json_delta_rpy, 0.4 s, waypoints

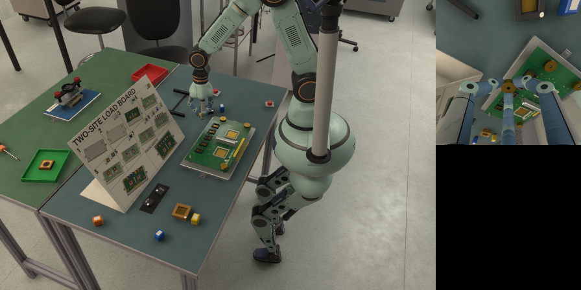R 369 70 96, -2 9 -100, -99 14 4, 19, tips 0 -17 145, 15 9 146, -16 9 146. Base. Camera 69 1169 987, 15 -71 -68, -98 -21 1

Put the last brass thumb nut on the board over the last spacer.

{"arm": {"position": {"x": -5.6, "y": 154.1, "z": -6.6}, "rotation": {"roll": 0.1, "pitch": 1.0, "yaw": 23.3}, "grip": 0.03, "thumb": {"thumb_x": 0.0, "thumb_y": 14.5, "thumb_z": -7.9}, "index": {"index_x": -20.0, "index_y": -9.3, "index_z": -11.5}, "middle": {"middle_x": 20.3, "middle_y": -11.8, "middle_z": -12.1}}}
